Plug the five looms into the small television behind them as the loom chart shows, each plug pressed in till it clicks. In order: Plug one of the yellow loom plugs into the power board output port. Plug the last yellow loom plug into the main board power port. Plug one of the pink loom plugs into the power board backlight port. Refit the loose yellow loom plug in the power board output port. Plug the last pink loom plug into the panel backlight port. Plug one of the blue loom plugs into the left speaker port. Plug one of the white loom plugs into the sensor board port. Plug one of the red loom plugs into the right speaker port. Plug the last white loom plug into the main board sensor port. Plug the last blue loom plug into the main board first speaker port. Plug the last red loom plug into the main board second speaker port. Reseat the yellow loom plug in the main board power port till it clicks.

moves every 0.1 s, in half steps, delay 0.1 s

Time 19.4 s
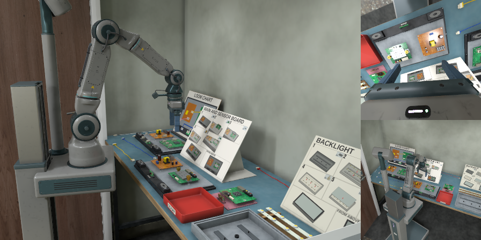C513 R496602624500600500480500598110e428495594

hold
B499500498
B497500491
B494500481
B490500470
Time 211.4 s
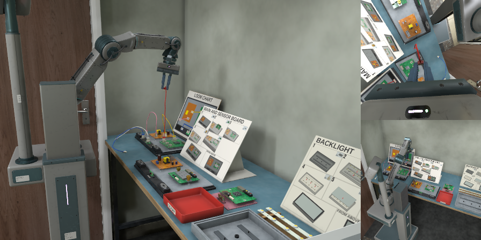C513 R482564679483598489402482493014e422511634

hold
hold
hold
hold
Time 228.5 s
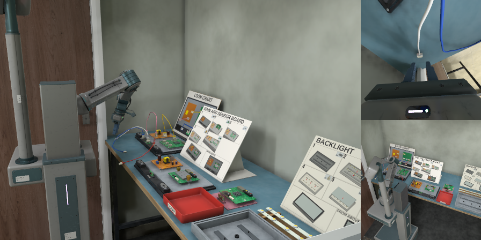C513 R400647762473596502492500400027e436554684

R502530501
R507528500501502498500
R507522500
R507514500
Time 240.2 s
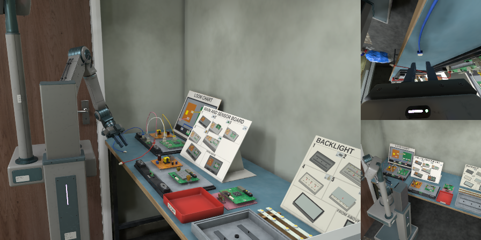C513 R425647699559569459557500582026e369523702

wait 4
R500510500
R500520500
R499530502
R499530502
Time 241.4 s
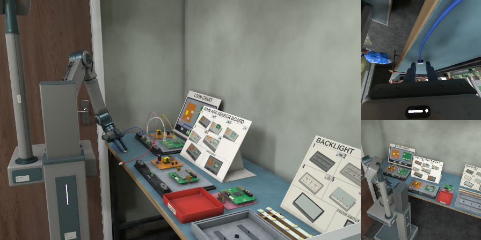C513 R425654699559569459557501582026e369529707

hold
hold
R500500500500500500474
hold
hold
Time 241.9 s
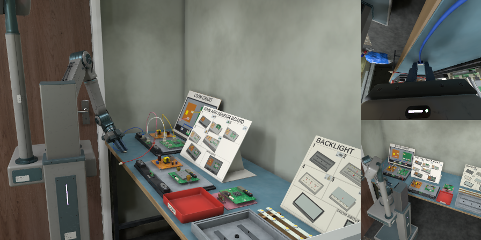C513 R425654699559569459557500582014e369529707

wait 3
R500492500
R503482499503500502500
R510460499509502508500e526452457
R519440501514504514500e542428429
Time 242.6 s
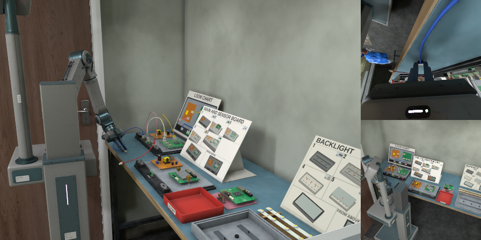C513 R425652699558571460557500582014e370525703

R532420502523506523500e556406393
R544408503529508532500
R558400503535512538500
R570402506537516539500
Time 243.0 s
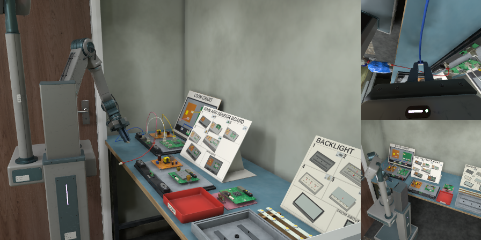C513 R431637700545583469560497580014e380510685

R582410511538520540500
R591420515539522543500
R598440515542522542500
R602464517546522540500
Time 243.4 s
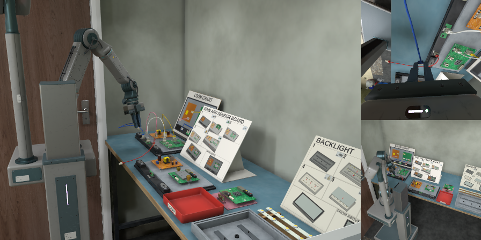C513 R450617701512599492573496568014e396502659

R601494521549522538500
R602516524553522535500e623556456
R595540527554522534500
R582556528554520534500
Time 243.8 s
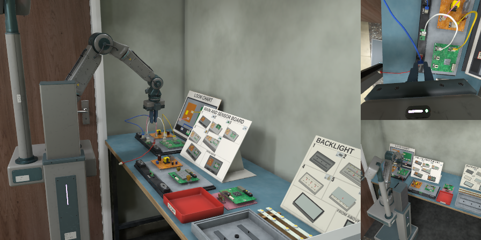C513 R468615705490597522583496556014e412508654

R563572535548516532500
R548582537540512527500
R528582533532510521500
R514572526523506515500
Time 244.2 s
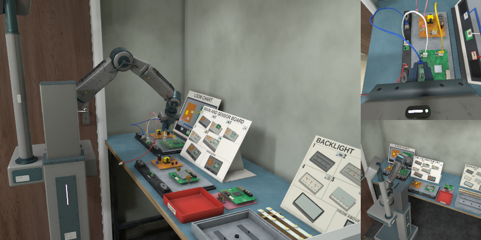C513 R482628712474580554589498545014e436527645

R503552517513504509500
R499532509
hold
R497504501499500502500
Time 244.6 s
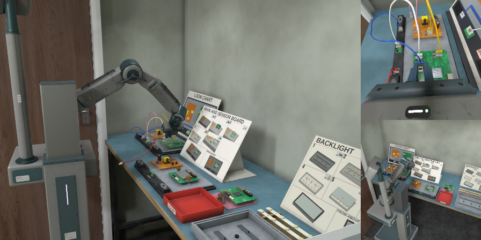C513 R484638715471571564591500542014e445538643

hold
hold
hold
hold
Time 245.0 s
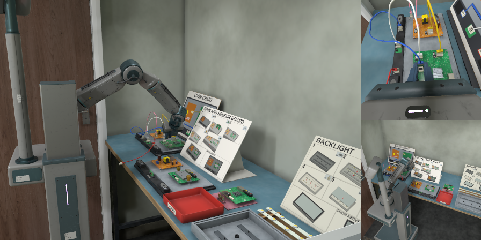C513 R484639715471572563591500542014e445539644

hold
hold
hold
R502506494
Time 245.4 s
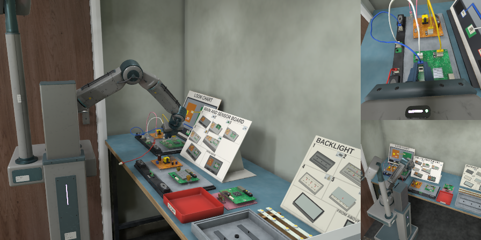C513 R484639715470572563591500542014e445539644

R502510489
R502514489
R500514493
R501514496
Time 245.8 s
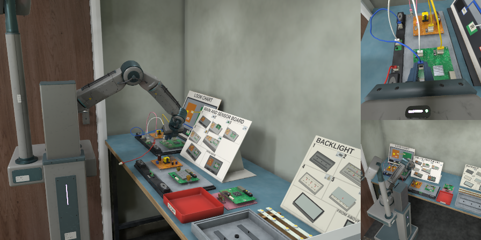C513 R484641714470572563591500542014e446540643

R501512498
R500510500
R500510500
R500514500
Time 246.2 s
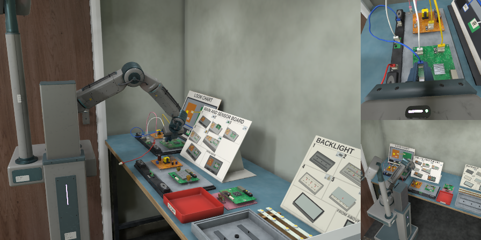C513 R485643713470572563591500542014e447541643

R500522500
R500526500
R500530500
R500522500
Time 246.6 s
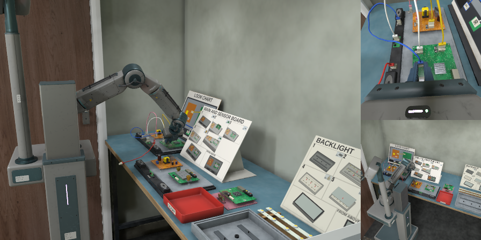C513 R485645713470570565591500542014e448544642

hold
hold
R500510500
R499504502
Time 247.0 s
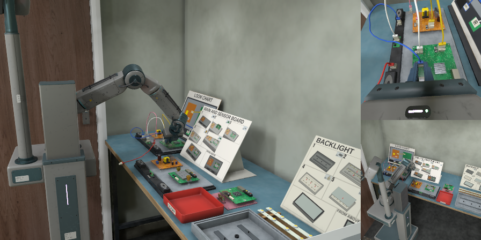C513 R485645713470570565591500542014e448544642

R499502502
R499502502498500499513
hold
R500500500
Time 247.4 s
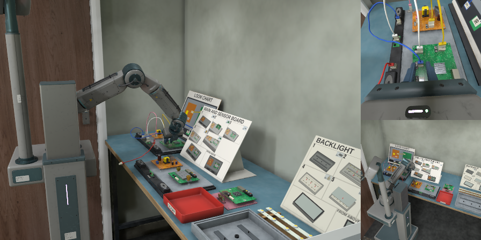C513 R484646713470571564591500542027e448543643

Re503502492
hold
hold
hold
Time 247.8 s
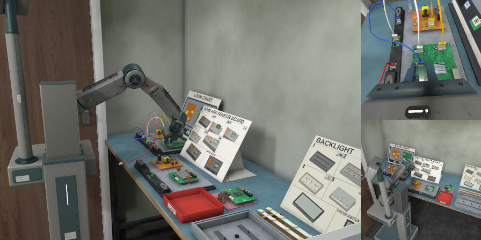C513 R485646713470571563591500542027e448543642

hold
hold
R501492496
R501484491
R502470479497502501500
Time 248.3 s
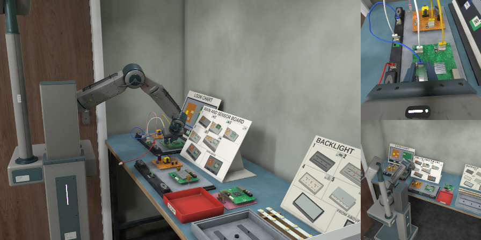C513 R485645713470571563591500542027e448543642

R498458470492504502500
R488442456482510505500
R477436444470516509500
R463436437459522511500
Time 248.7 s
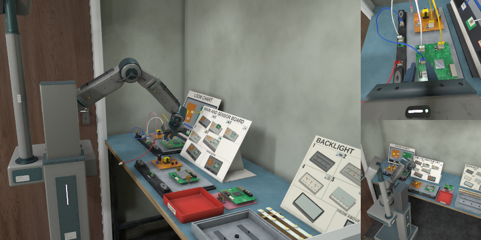C513 R484637707472575560592504539027e443534641

R452442432451528513500
R441456430444534516500
R435468428442538519500
R427486430444540523500
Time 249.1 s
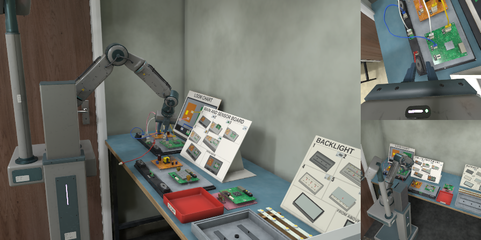C513 R473624691474590535597523511027e423514649

R421498431446540524500e454474529
R418508431446540524500e465484527
R418512431444540523500e473490530
R417520433444542523500e482498534
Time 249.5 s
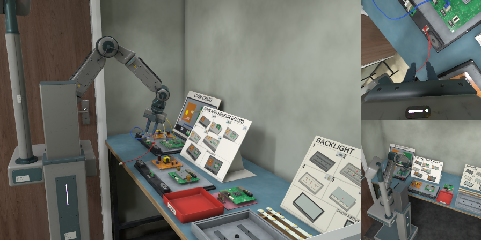C513 R460623679467594512591535477027e416510653

R418528436445542521500e493508536
R418542439448540521500e509520537
R420554440451540523500
R424564445457538522500
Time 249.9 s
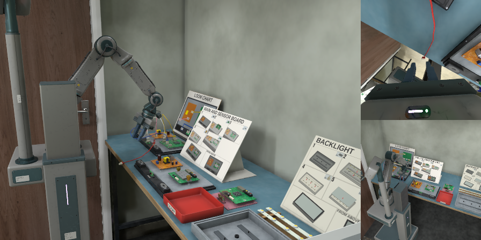C513 R443629666454588489573531439027e414511660

R432568450462534521500
R445562463470524516500
R460554473478516512500
R477538485487508506500
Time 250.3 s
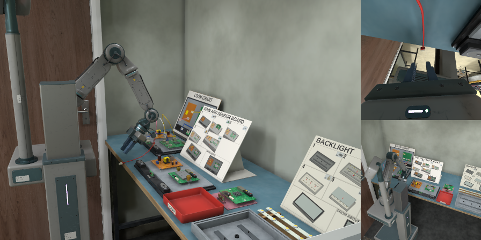C513 R429642656438576479552520417027e422521668

R488524492494504501500
R497512498
hold
hold
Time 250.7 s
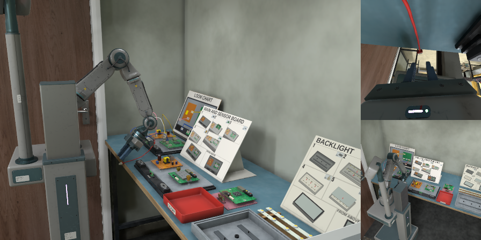C513 R426648653435573477548516414027e425526671

hold
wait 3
R501508503
R501520506503502499500e513510494
R501528506504502498500
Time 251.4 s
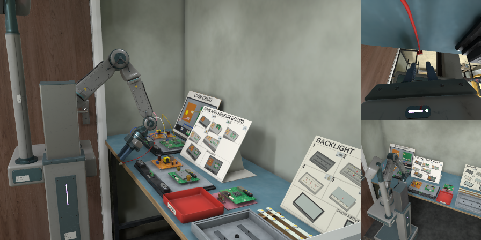C513 R426649654436573477548516414027e425526671

R502530504
R501524506501502498500
R501516506
R501508503
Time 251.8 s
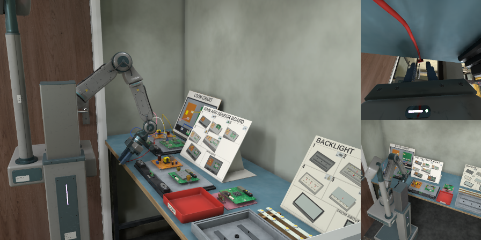C513 R426655655436574480547517413027e429530671

hold
hold
hold
R500498500500500500473
hold
